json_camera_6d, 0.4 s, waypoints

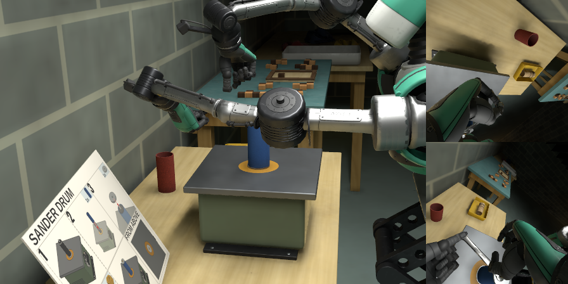R 50 -125 1358, 4 95 31, 38 -30 87, 13, tips 17 27 106, 17 67 108, 6 43 74, -10 40 66, -21 39 59. L -22 -81 1404, 68 -24 70, -4 -95 -30, 0, tips 16 -40 123, 18 -50 124, 6 -45 63, -10 -43 56, -22 -42 50. Base. Camera 633, -4 -95 -30
{"right": {"position": [0.050, -0.125, 1.358], "rotation": [-0.924, -0.079, 0.375, 0.381, -0.300, 0.875], "gripper": 0.013, "thumb": [0.017, 0.027, 0.106], "index": [0.017, 0.067, 0.108], "middle": [0.006, 0.043, 0.074], "ring": [-0.010, 0.040, 0.066], "little": [-0.021, 0.039, 0.059]}, "left": {"position": [-0.022, -0.081, 1.404], "rotation": [-0.736, -0.174, 0.654, -0.037, -0.955, -0.295], "gripper": 0.000, "thumb": [0.016, -0.040, 0.123], "index": [0.018, -0.050, 0.124], "middle": [0.006, -0.045, 0.063], "ring": [-0.010, -0.043, 0.056], "little": [-0.022, -0.042, 0.050]}, "base": [0.000, 0.000, 0.000]}

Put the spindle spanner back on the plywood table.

{"right": {"position": [0.043, -0.078, 1.361], "rotation": [-0.815, -0.146, 0.560, 0.578, -0.272, 0.770], "gripper": 0.013, "thumb": [0.017, 0.027, 0.106], "index": [0.017, 0.067, 0.108], "middle": [0.006, 0.043, 0.074], "ring": [-0.010, 0.040, 0.066], "little": [-0.021, 0.039, 0.058]}, "left": {"position": [-0.023, -0.081, 1.404], "rotation": [-0.737, -0.173, 0.653, -0.037, -0.955, -0.295], "gripper": 0.000, "thumb": [0.018, -0.058, 0.115], "index": [0.020, -0.033, 0.117], "middle": [0.006, -0.045, 0.062], "ring": [-0.010, -0.044, 0.056], "little": [-0.022, -0.042, 0.050]}, "base": [0.000, 0.000, 0.000]}
